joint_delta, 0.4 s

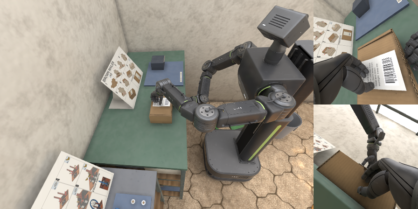R joints 39 33 -88 108 109 66 -71, 503 -9 40, 89 27 -37, 36 11 93, 18, tips 13 24 105, 17 54 105, 4 54 105, -10 54 102, -23 57 92. L joints 90 19 -94 74 85 -58 -6, 608 10 97, 6 22 -97, -50 85 16, 23, tips 13 -23 105, 16 -61 106, 3 -56 105, -10 -56 102, -23 -58 92. Torso joints 663. Base. Camera 486 679 844, 14 -65 -75, -99 -9 -10

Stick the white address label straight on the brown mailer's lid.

R502500501500503498499501t500500499i500500500m500500500r500500500l500500500 L514549472638470506600503t500500499i502495502m500500499r500499500l500500500 T499 B500500500
